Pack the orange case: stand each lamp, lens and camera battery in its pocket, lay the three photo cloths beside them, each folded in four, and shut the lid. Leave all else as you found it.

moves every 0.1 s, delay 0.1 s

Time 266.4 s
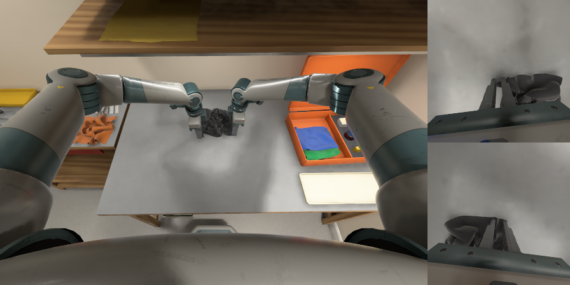C559 R524682379497600500497500400021e588577333 L482682374505600500503500600014e410577337 E500558

R501501499500500500500
R500501499500500500495 L500499499500500500497
hold
R500501498500500500495 L500499499500500500497
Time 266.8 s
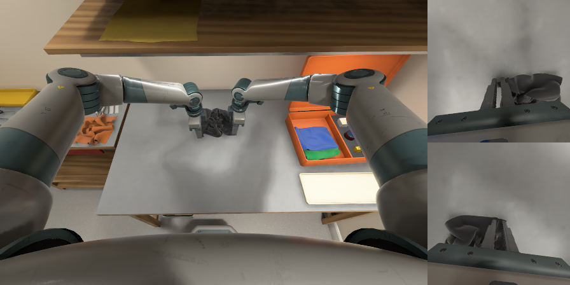C559 R524682379497600500497500400016e588577333 L482682374505600500503500600011e410577337 E500558

hold
R500501498500500500497 L500500499501500500497
hold
L499501498500500500505
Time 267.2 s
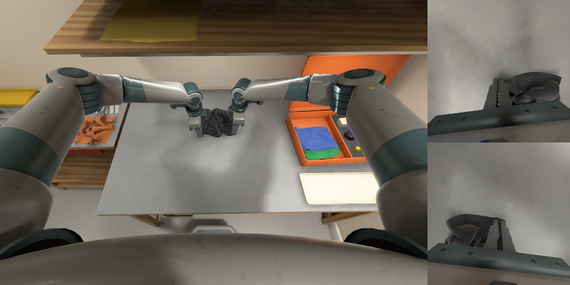C559 R524682379497600500497500400007e588577333 L482681374506600500503500600002e410577337 E500558

hold
hold
hold
R500501498500500500495 L500500499500500501495
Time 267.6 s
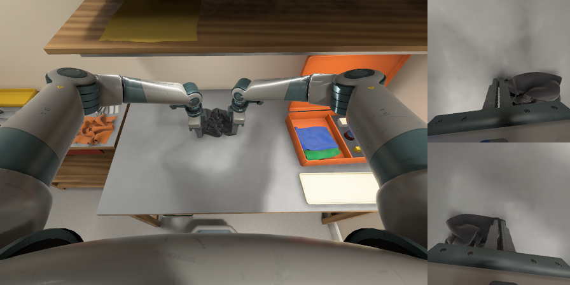C559 R524682379497600500497500400007e588577333 L482681374506600500503500600005e410577337 E500558

hold
hold
hold
hold
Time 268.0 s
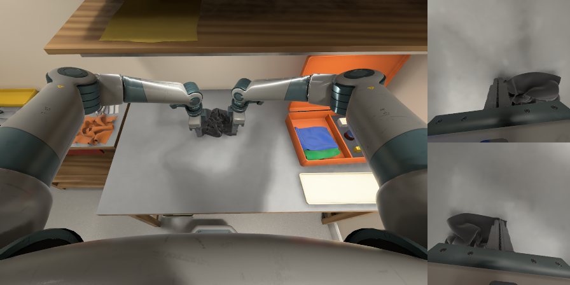C559 R524682379497600500497500400002e588577333 L482681374505600500503500600001e411577337 E500558

hold
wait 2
R501499498 L500499498
R501497497500499500500 L500497498
R502492496501498501500 L498493498501499499500
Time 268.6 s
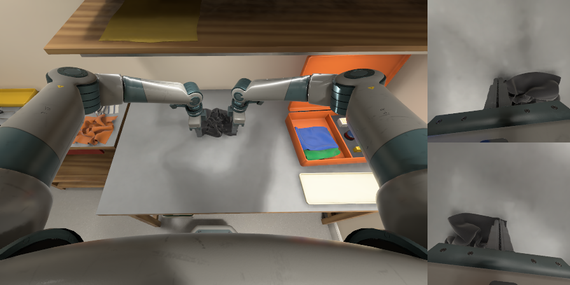C559 R524682379497600500497500400002e588577333 L482681374505600500503499600001e411576337 E500558

R502487495502497501500e507490501 L497489497502497500500
R503482494502496501500 L496484497502496500500
R503480493502496501500 L496481497503496500500
R504479492502496501500 L495480497503496500500
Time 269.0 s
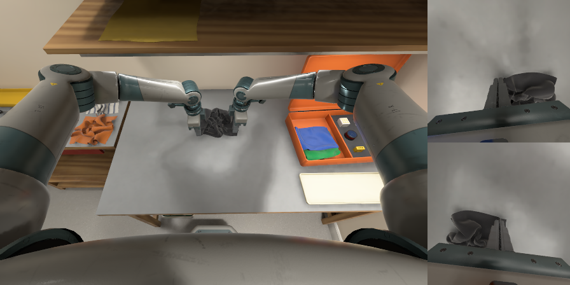C559 R525678377496600502501502400002e591574333 L481677373505600503499497600001e408574337 E500558

R504478493503497501500 L494480497503496500500
R504477492505498501500 L495478496504498500500
R505476491506499500500 L494477495505499500500
R505475490507500500500 L493475494507500500500
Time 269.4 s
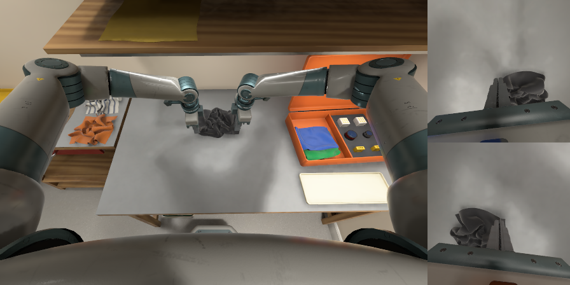C559 R527670375495600507504507400002e597569332 L479670372505600507496493600001e404570337 E500558

R506474489508501500500 L492474494508501500500
R506474489509502500500 L491474493509502500500e484482497
R507473489509502500500 L491474493509503501500
R507473488509502500500e517484494 L492473493510503501500
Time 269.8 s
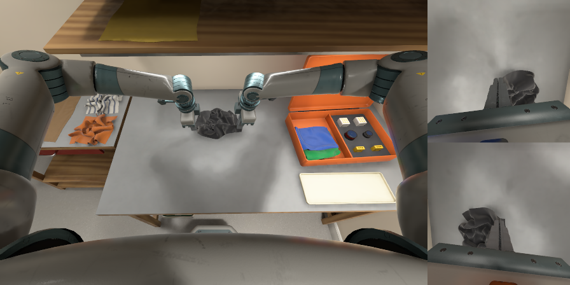C559 R528661372495598517503517402002e604564330 L476662371505598517497483599001e397565336 E500558

R507473489509502501500 L492473493510503501500
R506473489509502501500 L492473493509502500500
R506474489509503500500 L492474493509502500500
R506475490509503500500 L492475494509502500500
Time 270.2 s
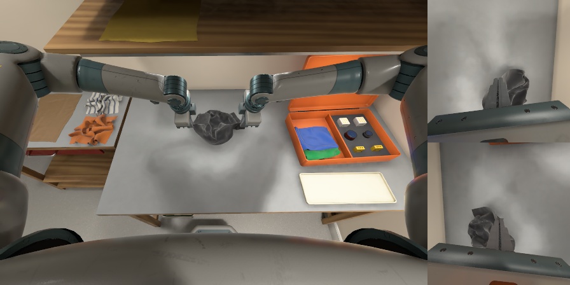C559 R531653368495596528500528404002e610559327 L473653369506596528500472596001e392559334 E500558

R505478490508502500500 L493477494508502500500
R504482492506501500500 L495482495506502500500
R503487494504501500500 L496487497504501500500
L498493498
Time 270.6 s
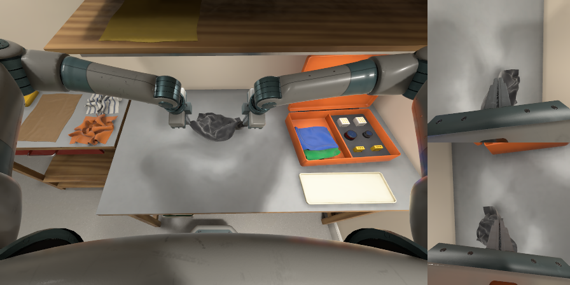C559 R533645366496593536498536407002e614557325 L471645367506593536502464593001e387556332 E500558

hold
hold
hold
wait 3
R500498499501500500500 L500498499501500500500
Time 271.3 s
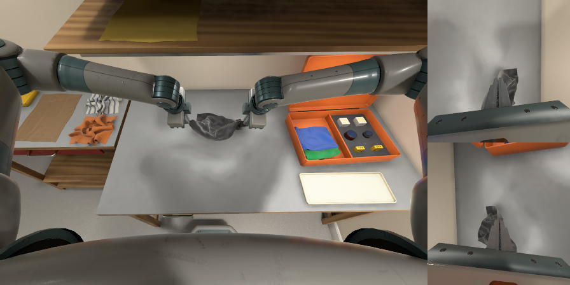C559 R533644365496593537497537407002e615556325 L470644367506593537503463593001e386555332 E500558

R501496499502500500500 L499496498502500500500
R502492498503500500500 L498492497503500500500
R504486496505500500500 L495486496505500500500
R506480494507500500500 L493480495507500500500
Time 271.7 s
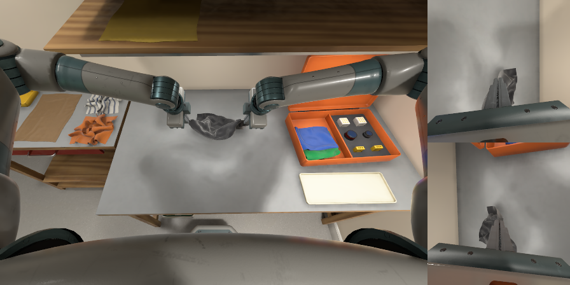C559 R533643365496592539497539408002e615556324 L470643367507592539503461592001e385555331 E500558

R507475494509500500500 L491475494509500500500
R508472493510500500500 L490472493510500500500
R508471493510500500500e509489494 L489471494510500501500e490487494
R508471494510500500500 L490470494510500501500
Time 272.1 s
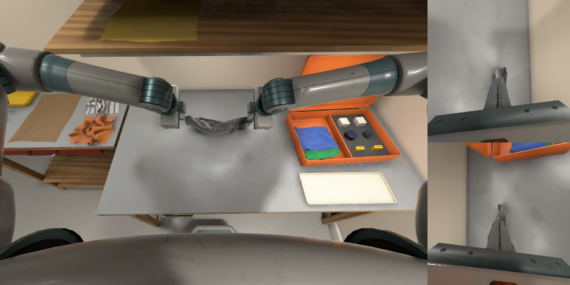C559 R536635363496587549498549413002e619554322 L467635365507587548502451587001e381553329 E500558

R506470495509500499500 L492471494509500500500
R506471495508501499500 L492471495509500500500
R505470495508501500500 L493471496508500500500
R505471495508500500500 L493471496507500500500
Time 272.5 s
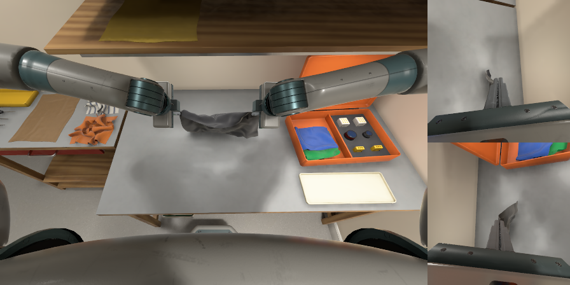C559 R538626362497582557498557418002e622550320 L464626364507582557503443582001e378549327 E500558

R504472495507500500500 L494472496507500500500
R504475496506500500500 L495474495506500500500
R503480497505500500500 L496481496505500500500
R502486498 L497486498
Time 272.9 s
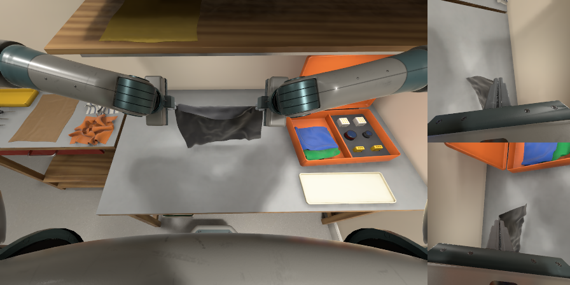C559 R539616360496577564498564423002e624547319 L462616363507577564503436577001e375545325 E500558

Re499495500 L498492499502499500500
hold
hold
hold
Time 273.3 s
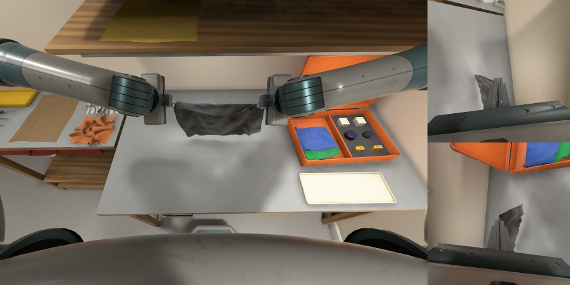C559 R540614360497576565498565424002e625545318 L461613363507575565502434575001e374544325 E500558

hold
hold
hold
hold
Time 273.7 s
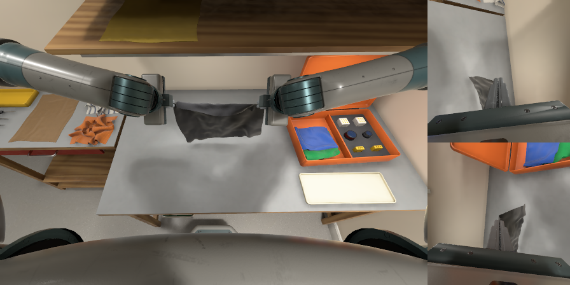C559 R540614360497576565498565424002e625545318 L461613362507575565502434575001e374544325 E500558

hold
hold
hold
hold
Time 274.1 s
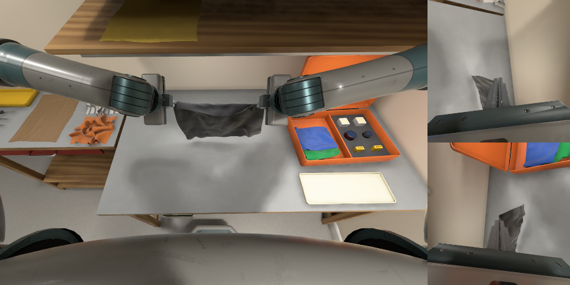C559 R540614360497576565498565424002e625545318 L461613362507575565502434575001e374544325 E500558

hold
hold
hold
hold
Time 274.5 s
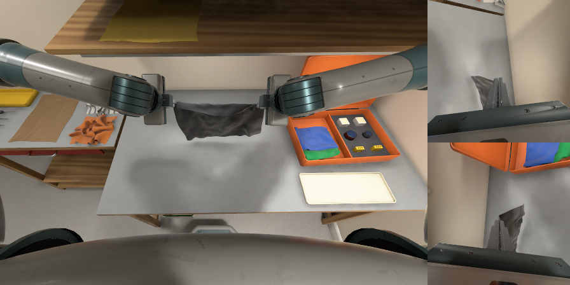C559 R540614360497576565498565424002e625545318 L461613362507575565502434575001e374544325 E500558

hold
hold
hold
hold
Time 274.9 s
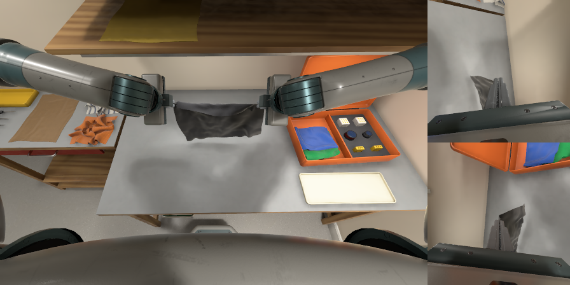C559 R540614360497576565498565424002e625545318 L461613362507575565502434575001e374544325 E500558

hold
hold
hold
hold
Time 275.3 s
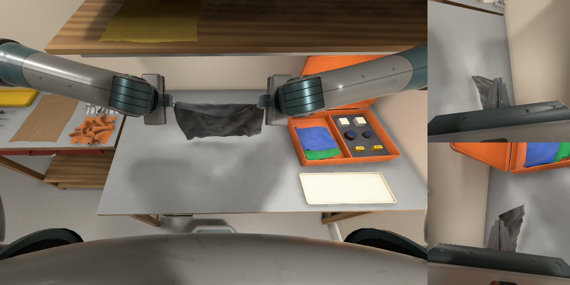C559 R540614360497576565498565424002e625545318 L461613362507575565502434575001e374544325 E500558

hold
hold
hold
hold
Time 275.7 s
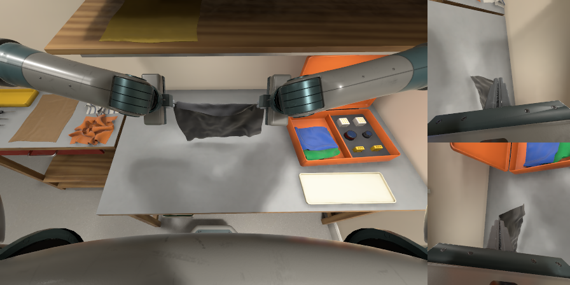C559 R540614360497576565498565424002e625545318 L461613362507575565502434575001e374544325 E500558

hold
R500500499
R500502499 L499500499
R499506500 L498500500
R499510501 L497501501
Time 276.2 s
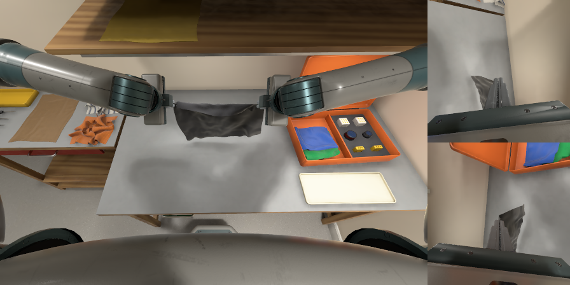C559 R540614360497576565498565424002e625545318 L461613362507575565502434575001e374544325 E500558

R498513501 L496501502
R498514501 L496502502
R498515501501500500500 L496502501
R499515501 L496503500e498499498
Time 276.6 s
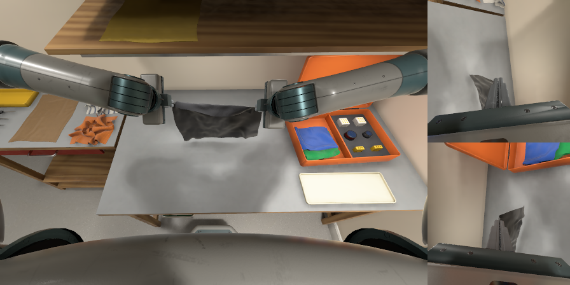C559 R539618361497576565498565424002e624548319 L460614363507575565502434575001e373544324 E500558

R498516499500500500500 L496505498
R498516496499500500500 L496507496499501500500
R498517492498500500500e494508503 L497511492498501500500
R498517488497500500500 L497514488497500500500
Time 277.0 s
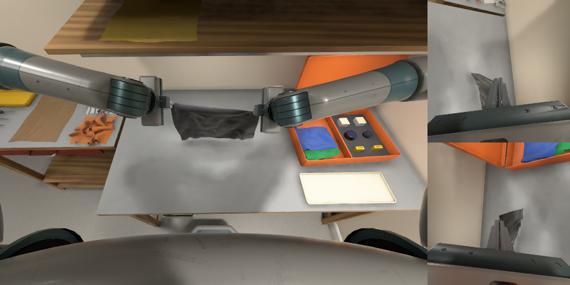C559 R539624361497576565498565424002e623552319 L459616363507576565502435576001e372544323 E500558

R497517486496500500500 L497516486496500500500
R498517484496500500500 L497517484496500500500
R498518482495500500500 L497518483495500500500
R498518480494500500500 L498518481494500500500
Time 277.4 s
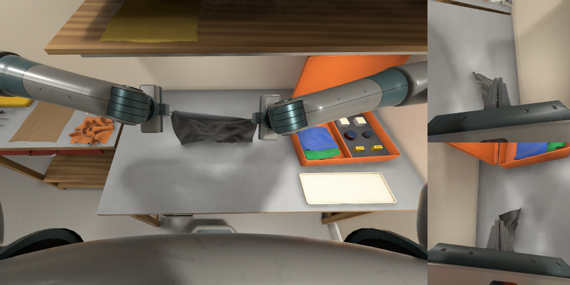C559 R538631356497579562498562421002e622555320 L457622359507579561502438579001e371548322 E500558

R499518479492500500500 L498519479492500500500
R499519477491500500500 L499519477491500500500
R499519476490500500500 L499519476490500500500
R499519475490500500500 L500519475490500500500
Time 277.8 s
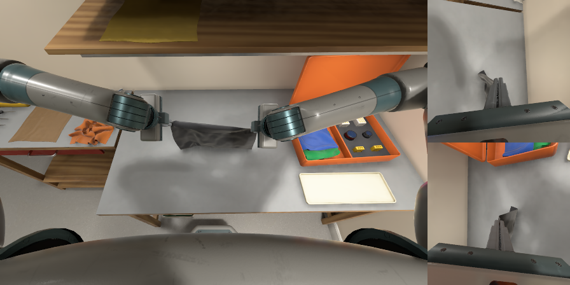C559 R537637351497583555498555417002e621559320 L457628353507583555502445583001e370551322 E500558

R499519475490500500500 L500519475490500501500
R499519475489500500500 L500519475490500501500e501505502
R500519476489500500500e499504500 L500518475490500500500e502503502
R500518476489500500500e499504500 L499519475489500500500e501504500
